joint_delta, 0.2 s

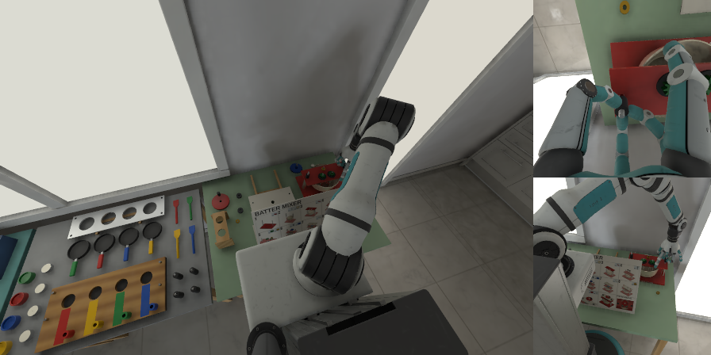R joints 44 59 79 0 43 -76, 509 -428 949, -1 1 -100, 85 53 0, 14, tips 0 -15 132, 89 -29 145, 9 12 133, -9 13 132, -90 -29 145. Torso joints 860. Base. Camera 11 164 1795, 54 -16 -83, -28 -96 0

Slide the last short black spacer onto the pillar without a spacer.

R500507497500496500486t500507495i500500500m496494495r505497496l500500500 B500500500
